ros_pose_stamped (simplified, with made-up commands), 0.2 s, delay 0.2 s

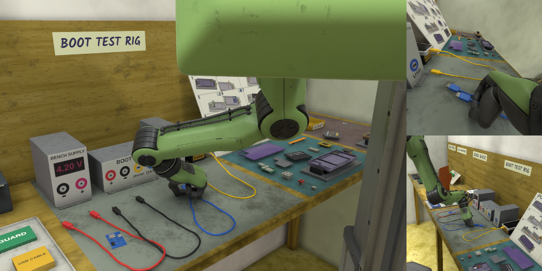R 235 -476 -5, 16 -32 -93, -91 -42 -2, 0, tips 18 40 106, 20 54 107, 6 44 68, -10 40 60. Base. Camera 68 298 426, 15 -94 -32, -99 -16 0
pose: {position: {x: 0.2354, y: -0.4758, z: -0.0051}, orientation: {x: 0.827, y: -0.531, z: 0.158, w: 0.092}}
gripper: {position: 0.0000}
thumb: {thumb_x: 0.0185, thumb_y: 0.0400, thumb_z: 0.1055}
index: {index_x: 0.0196, index_y: 0.0545, index_z: 0.1068}
middle: {middle_x: 0.0063, middle_y: 0.0436, middle_z: 0.0685}
ring: {ring_x: -0.0101, ring_y: 0.0403, ring_z: 0.0602}
base: {forward: 0.0000, left: 0.0000, turn_left: 0.000}

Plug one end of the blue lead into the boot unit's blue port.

pose: {position: {x: 0.2356, y: -0.4768, z: -0.0032}, orientation: {x: 0.828, y: -0.531, z: 0.158, w: 0.091}}
gripper: {position: 0.0006}
thumb: {thumb_x: 0.0184, thumb_y: 0.0449, thumb_z: 0.1026}
index: {index_x: 0.0196, index_y: 0.0495, index_z: 0.1048}
middle: {middle_x: 0.0063, middle_y: 0.0437, middle_z: 0.0636}
ring: {ring_x: -0.0101, ring_y: 0.0419, ring_z: 0.0563}
